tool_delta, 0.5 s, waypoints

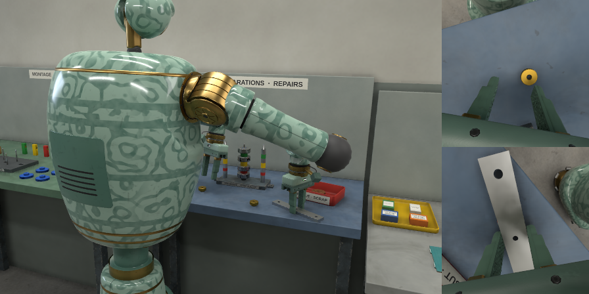R 254 509 1194, 0 100 0, -77 0 -64, 32. L -41 452 1370, -17 98 -14, -64 0 77, 46. Base. Camera 1372, 0 25 97, 100 -1 0

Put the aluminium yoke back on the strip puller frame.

R500500500500500500491 L507515508512483424500 B500499500
